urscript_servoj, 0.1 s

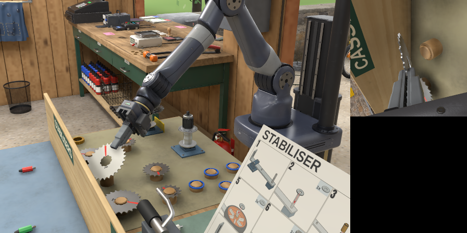R joints -3 45 85 98 21 -22, 698 107 983, 73 38 -56, -51 -25 -83, 2. Torso joints 512. Base. Camera 988 1044 1457, -42 -83 -37, -89 45 -1
servoj([-0.0442, 0.7792, 1.4870, 1.7120, 0.3605, -0.3920])
rq_move(252)
set_torso([0.512])
set_base([0.000, 0.000, 0.0000])

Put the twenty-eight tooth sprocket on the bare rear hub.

servoj([-0.1054, 0.6892, 1.5676, 1.7242, 0.2190, -0.2900])
rq_move(254)
set_base([0.000, 0.000, 0.0002])
